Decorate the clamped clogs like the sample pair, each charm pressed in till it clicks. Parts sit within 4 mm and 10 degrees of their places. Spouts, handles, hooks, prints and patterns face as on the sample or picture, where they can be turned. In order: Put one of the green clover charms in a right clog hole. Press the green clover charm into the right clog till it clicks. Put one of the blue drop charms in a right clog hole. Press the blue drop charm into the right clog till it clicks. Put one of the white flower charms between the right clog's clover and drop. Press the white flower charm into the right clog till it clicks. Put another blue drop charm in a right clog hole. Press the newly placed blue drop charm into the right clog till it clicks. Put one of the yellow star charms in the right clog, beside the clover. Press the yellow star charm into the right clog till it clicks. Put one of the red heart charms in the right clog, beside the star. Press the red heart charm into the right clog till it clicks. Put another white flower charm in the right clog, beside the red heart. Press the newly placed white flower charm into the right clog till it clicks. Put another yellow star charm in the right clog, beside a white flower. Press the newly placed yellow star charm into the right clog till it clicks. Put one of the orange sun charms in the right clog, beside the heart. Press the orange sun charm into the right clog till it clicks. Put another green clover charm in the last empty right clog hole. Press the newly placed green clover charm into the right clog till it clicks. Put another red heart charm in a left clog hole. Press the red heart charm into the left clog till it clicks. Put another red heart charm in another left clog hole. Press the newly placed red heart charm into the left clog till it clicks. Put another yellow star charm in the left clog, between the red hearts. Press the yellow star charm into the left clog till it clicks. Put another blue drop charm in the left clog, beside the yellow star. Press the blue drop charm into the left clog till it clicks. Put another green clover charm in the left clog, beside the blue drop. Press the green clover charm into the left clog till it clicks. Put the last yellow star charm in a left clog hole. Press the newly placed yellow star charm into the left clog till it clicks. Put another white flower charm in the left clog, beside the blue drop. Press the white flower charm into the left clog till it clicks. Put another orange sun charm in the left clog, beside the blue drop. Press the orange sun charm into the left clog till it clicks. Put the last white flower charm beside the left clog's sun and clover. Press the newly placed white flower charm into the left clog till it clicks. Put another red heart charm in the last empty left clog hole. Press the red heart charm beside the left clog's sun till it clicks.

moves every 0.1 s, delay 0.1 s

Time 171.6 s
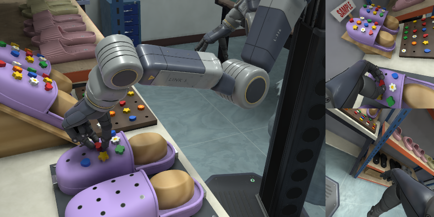C531 R549628561500600500400500491096t515488623i521606624m504606625r487607622l472604602e573574492 L465608394515599506590489457017t516470624i524440625m506438625r490458556l478458551e542581412

Li500496500m500498500r500501502l500500501
Lr500502506l501502505
L501497501m501499500r500501505l500502504
L499491501501500502500l501502506
L496487501502500504500t499504500i499496500m500495500r500500502
L491490503502499505500i499495500m500495500r500500502l501500504
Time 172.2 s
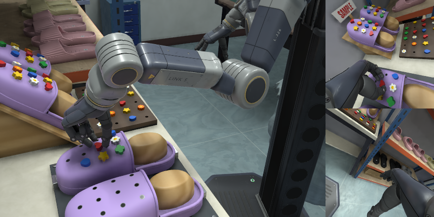C531 R549628561500600500400500491096t515488623i521606624m504606625r487607622l472604602e573574492 L465606395514599507590491457021t516471624i524436625m506436625r490459561l478460556e542581412

L487496506502499505500l500500502
L492505505r500500502l500500501
L499512503r500500502
L503518503
L505524503r500500502
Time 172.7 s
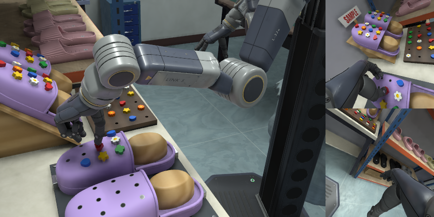C531 R549628561500600500400500491096t515488623i521606624m504606625r487607622l472604602e573574492 L460606396507599510591497458029t515475624i523431625m506431625r490459564l479461559e541581412

L505525503
Lt500501501
L502524503
hold
L503521503t500503502
